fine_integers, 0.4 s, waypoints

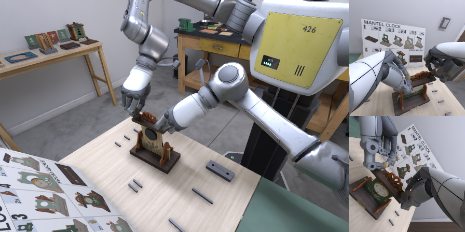R 633 -205 189, 18 -14 -97, 85 52 8, 2, tips 18 37 122, 19 64 123, 7 47 79, -11 44 70. L 598 -107 191, 20 -66 -72, -96 -28 -2, 3, tips 17 -36 122, 19 -62 123, 7 -49 68, -11 -47 60. Base. Camera 817 249 539, -47 -63 -61, -79 62 -2
63272,-20478,18875,14380,25346,-523,189,1751,3728,12188,1878,6381,12313,704,4693,7867,-1078,4364,7015,59756,-10723,19066,20483,-15536,8341,343,1729,-3578,12167,1885,-6201,12346,732,-4882,6784,-1089,-4720,5972,0,0,0

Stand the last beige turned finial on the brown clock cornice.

63202,-20425,17969,14382,25346,-524,15,1952,5730,11333,2266,4489,11271,702,4697,7306,-1077,4364,6598,59607,-10680,18117,20375,-15491,8528,17,1934,-4797,11791,2088,-5096,11777,734,-4881,6795,-1087,-4727,5972,7,10,2
